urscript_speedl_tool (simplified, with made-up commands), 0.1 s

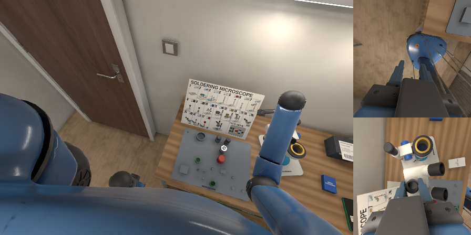R 474 650 343, 36 93 5, -6 8 -100, 33. L -181 794 101, 1 100 5, 95 0 -30, 42. Base. Camera 941, 0 86 52, 100 0 0

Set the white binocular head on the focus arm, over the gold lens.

right: speedl(in_tool([0.216, 0.068, 0.040, -0.08, -0.03, -0.13]), a=5)
right: rq_move(195)
left: speedl(in_tool([0.000, 0.000, 0.000, 0.00, 0.00, 0.00]), a=5)
left: rq_move(141)
set_base([0.000, 0.000, 0.00])
